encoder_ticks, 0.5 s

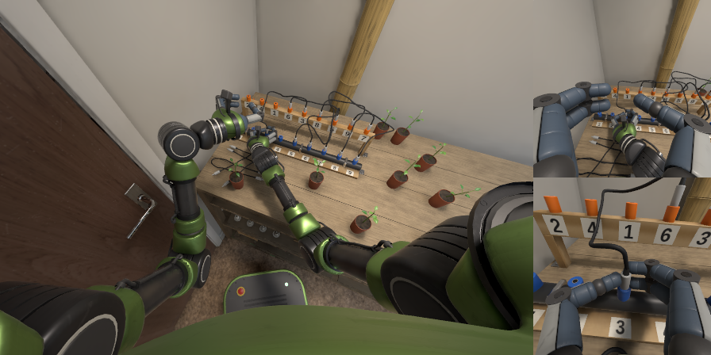R joints -20 13 81 -16 -20 107, 746 -98 936, 87 -44 -21, -42 -90 15, 4, tips 0 -8 126, 12 12 131, -12 14 131. L joints -14 13 134 51 -81 67, 586 -12 1219, 90 -40 -19, -42 -90 -9, 28, tips 0 23 130, 12 -22 131, -12 -22 131. Torso joints 618. Base. Camera 100 -9 1608, 51 -7 -86, -13 -99 0
1823,2200,2973,1871,1820,3266,4,0,-8,126,12,12,131,-12,14,131,1894,2200,3567,2624,1129,2815,28,0,23,130,12,-22,131,-12,-22,131,618,0,0,2048

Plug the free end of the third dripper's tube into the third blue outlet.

1823,2192,2986,1869,1824,3270,0,0,-1,122,12,2,125,-12,3,125,1893,2198,3573,2622,1128,2817,28,0,23,130,12,-22,131,-12,-22,130,618,0,0,2048
